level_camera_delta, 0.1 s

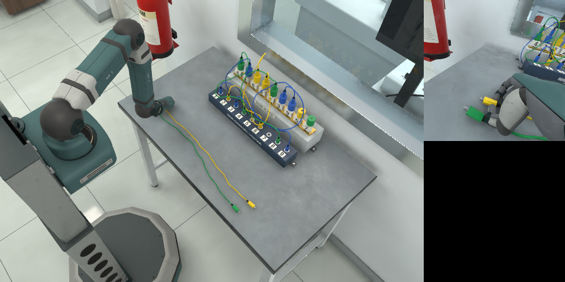R -233 1329 1093, -24 90 38, 85 0 53, 2, tips 18 34 106, 19 58 108, 6 44 66. Base. Camera 2125, -1 82 57, 100 1 0

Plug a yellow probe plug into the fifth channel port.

R500501500500500500498t499502499i500497499m500500502 B500500500
